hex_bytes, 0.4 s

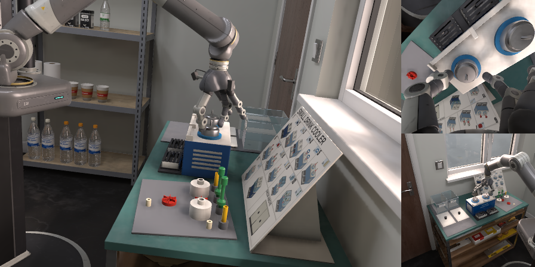R 75 337 1172, 1 100 1, 68 -2 73, 66, tips 0 -46 176, 30 124 157, 0 44 178, -30 125 156. Base. Camera 507, 3 31 95, 99 -11 0

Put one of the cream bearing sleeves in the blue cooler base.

7E67B07088018017E4AD98008837FF80080080080077E7FF800800800800800800
